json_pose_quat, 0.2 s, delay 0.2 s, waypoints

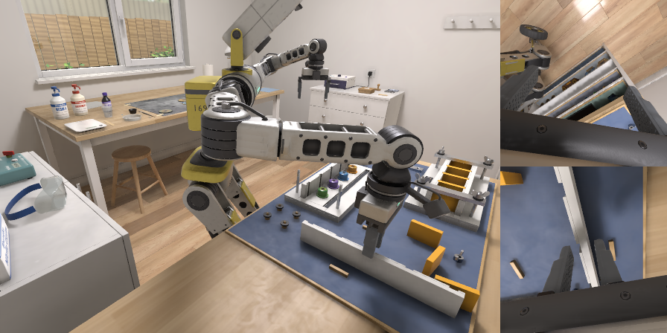R 394 -518 77, 0 0 -100, -56 -83 0, 28. L 330 350 200, 0 0 -100, 100 9 0, 110. Base. Camera 207 -981 452, -11 90 -42, 99 13 1
{"right": {"position": [0.394, -0.518, 0.077], "rotation": [0.001, 0.956, -0.294, -0.001], "gripper": 0.028}, "left": {"position": [0.330, 0.350, 0.200], "rotation": [0.001, -0.674, -0.739, 0.001], "gripper": 0.110}, "base": [0.000, 0.000, 0.000]}

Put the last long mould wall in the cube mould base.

{"right": {"position": [0.395, -0.517, 0.069], "rotation": [0.001, 0.958, -0.286, 0.001]}}
